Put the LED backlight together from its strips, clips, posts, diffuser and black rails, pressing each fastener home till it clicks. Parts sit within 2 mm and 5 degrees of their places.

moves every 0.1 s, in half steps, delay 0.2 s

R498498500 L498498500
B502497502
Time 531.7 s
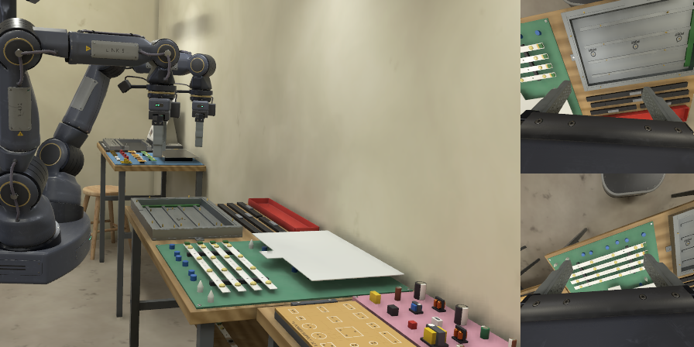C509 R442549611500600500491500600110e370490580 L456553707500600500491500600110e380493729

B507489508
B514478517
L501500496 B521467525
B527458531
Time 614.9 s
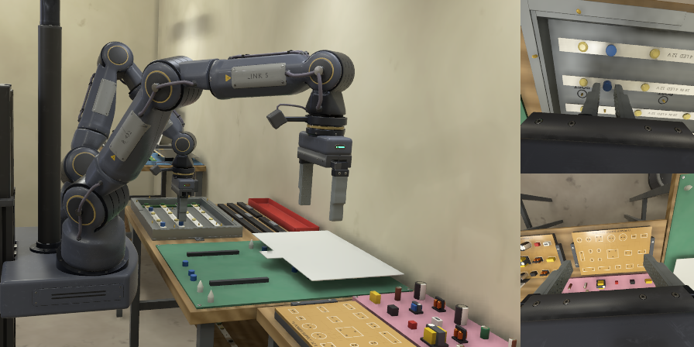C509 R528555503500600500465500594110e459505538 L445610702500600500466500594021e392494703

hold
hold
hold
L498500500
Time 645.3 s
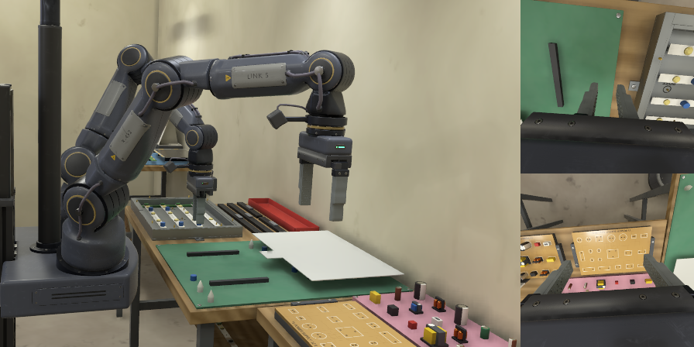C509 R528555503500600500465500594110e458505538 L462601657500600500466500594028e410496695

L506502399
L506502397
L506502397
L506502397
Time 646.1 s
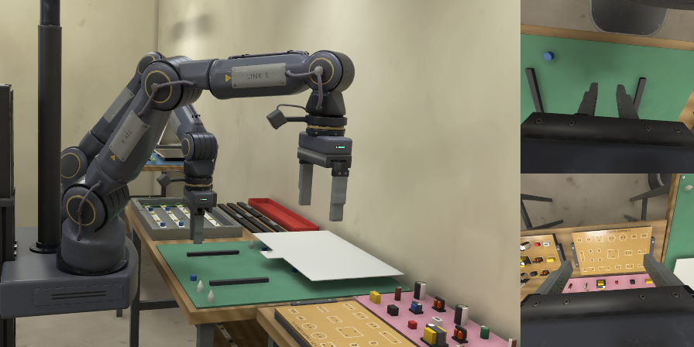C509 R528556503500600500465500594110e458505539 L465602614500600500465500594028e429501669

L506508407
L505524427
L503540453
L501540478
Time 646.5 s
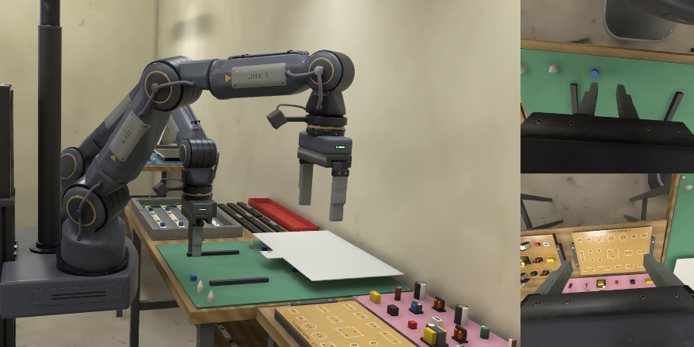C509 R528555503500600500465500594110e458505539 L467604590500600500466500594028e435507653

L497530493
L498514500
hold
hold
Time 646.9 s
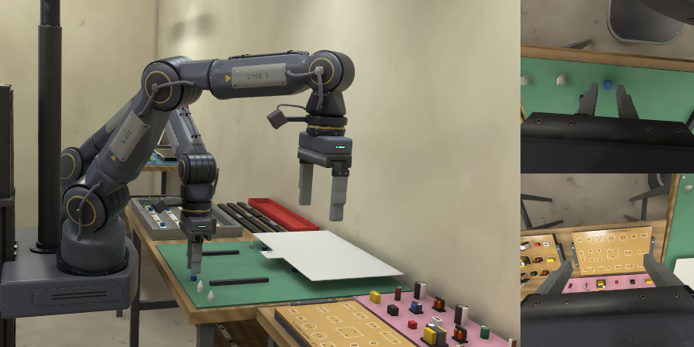C509 R528555503500600500465500594110e458505539 L468612585500600500466500594028e438512646

L498506501
L498514501
L498518501
L498516501
L498510501
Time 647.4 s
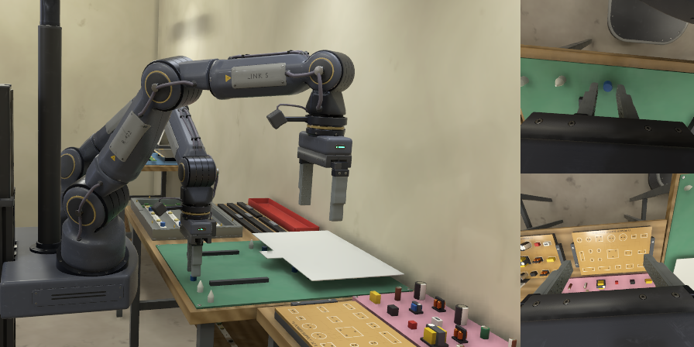C509 R528555503500600500465500594110e458505539 L468613585500600500466500594028e439513645

hold
hold
L498498501500500500472
hold
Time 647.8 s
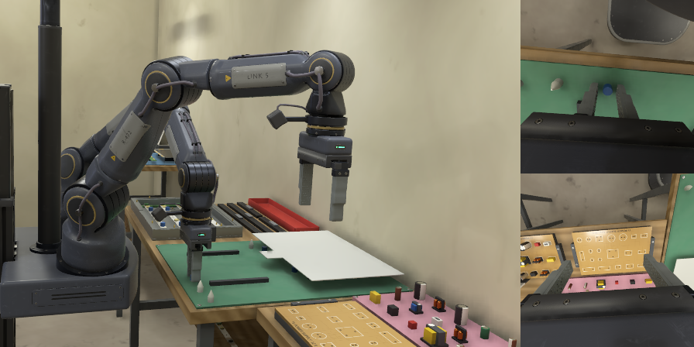C509 R528555503500600500465500594110e458505539 L468616585500600500466500594028e439514644

hold
hold
hold
hold
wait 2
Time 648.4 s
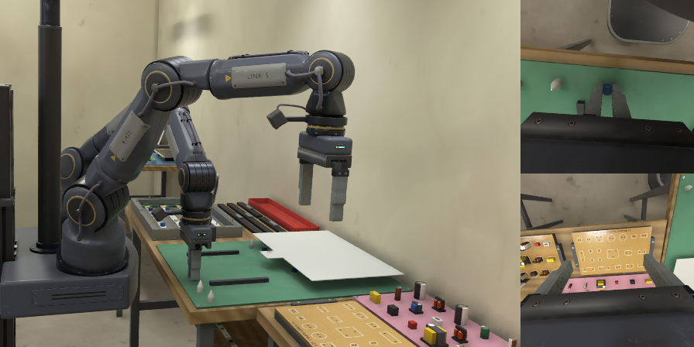C509 R528555503500600500465500594110e458505539 L468616585500600500466500594014e439514644

L498492501
L498482501
L498468501
L497454503
L494438517
L491432537e481468547
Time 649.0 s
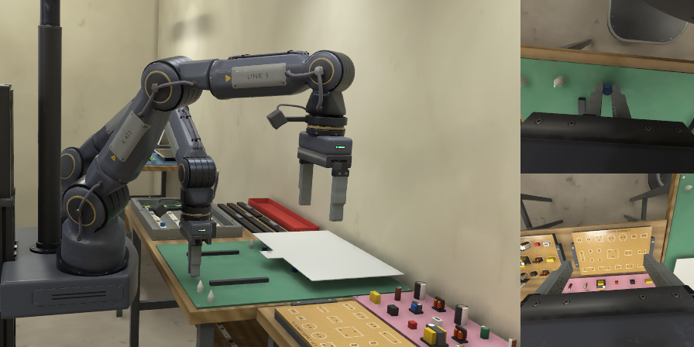C509 R528556503500600500465500594110e458505539 L468612585500600500466500594014e438512645

L488450569
L483478597
L481496606
L481500608
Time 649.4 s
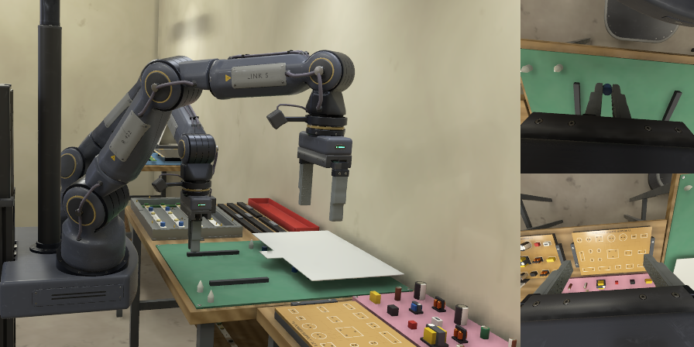C509 R528555503500600500465500594110e458505539 L466600594500600500466500594014e433505655

L481502608
L480502610
L481502608
L480502610
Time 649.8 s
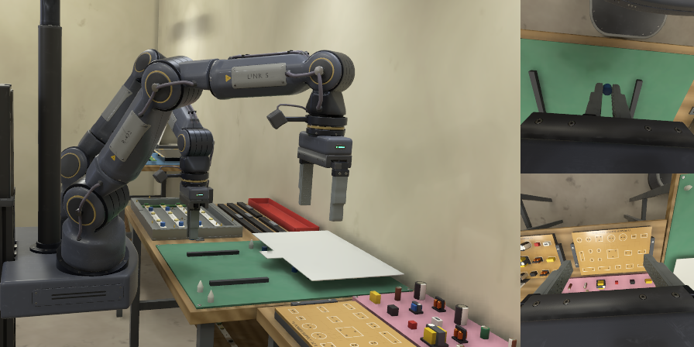C509 R528555503500600500465500594110e458505539 L463600617500600500466501594014e426499672

L481502608e454492565
L480502610
L481500608
L481500608
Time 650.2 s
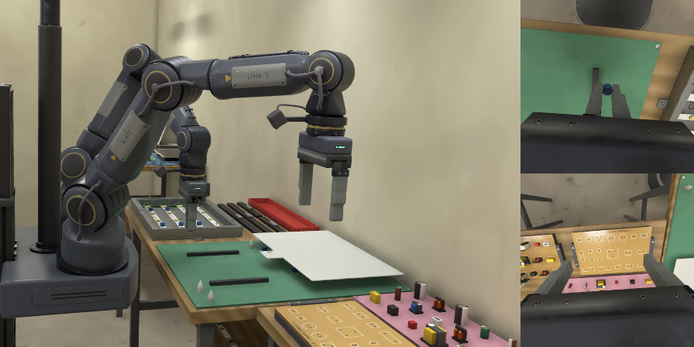C509 R528555503500600500465500594110e458505538 L459601641500600500466501594014e415495687

L481502606
L481502608
L481502608
L482502609
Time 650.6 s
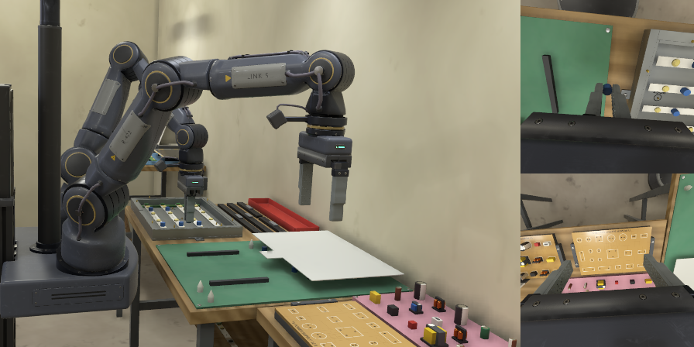C509 R528555503500600500465500594110e459505538 L455601664500600499466501594014e402494697

L482502611
L480500610
L481500608
L481502608
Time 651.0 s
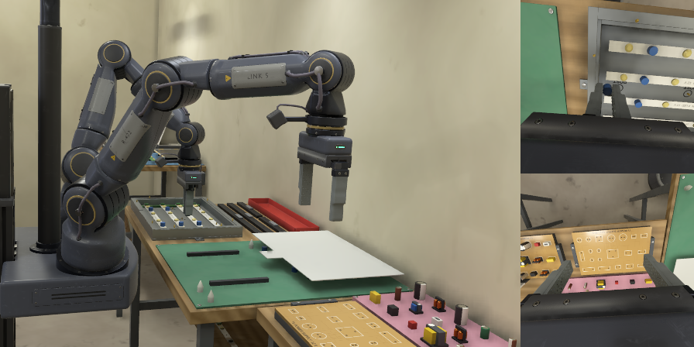C509 R528555503500600500465500594110e459505538 L451602688500600499466501594014e392493701

L481502608
L480502610
L480502610
L481502606
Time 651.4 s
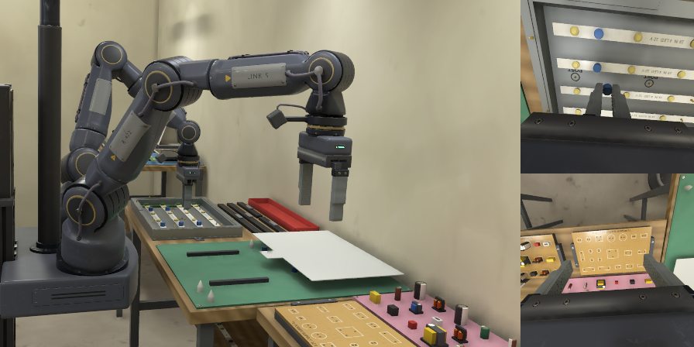C509 R528555503500600500465500594110e459505538 L448602711500600500466501594014e387494704

L482502609
L481502606
L483502599
L485500591
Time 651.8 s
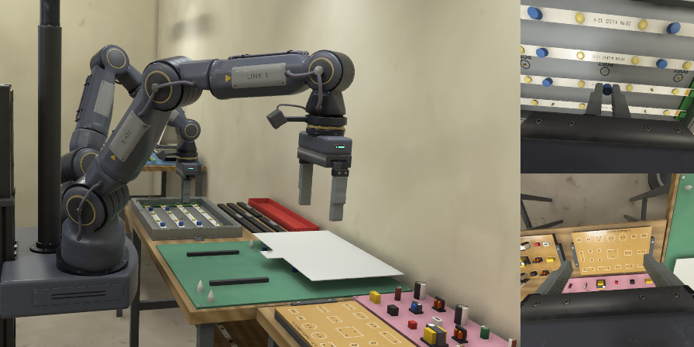C509 R528555503500600500465500594110e459505538 L444603735500600499466501594014e387497709

L487500563
L491500537e500512518
L496500518
hold
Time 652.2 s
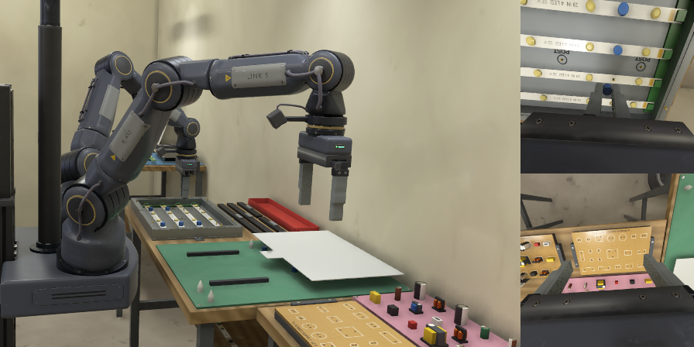C509 R528555503500600500465500594110e459505538 L441603754500600500465500594014e389500714

hold
L498498500
L498500500
L498508500
L498518500
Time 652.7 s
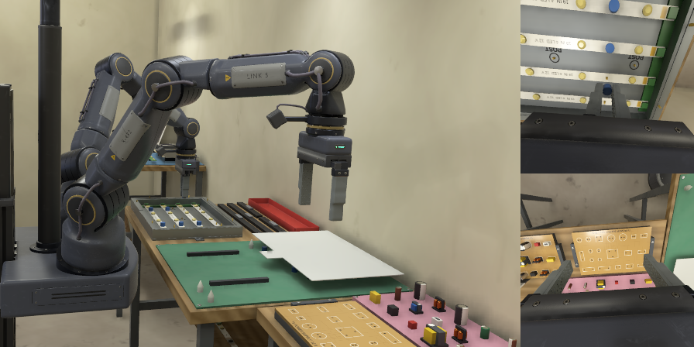C509 R528555503500600500465500594110e458505538 L440603756500600500466500594014e389501716

L498528500
L498534500
L498530500
L498522500
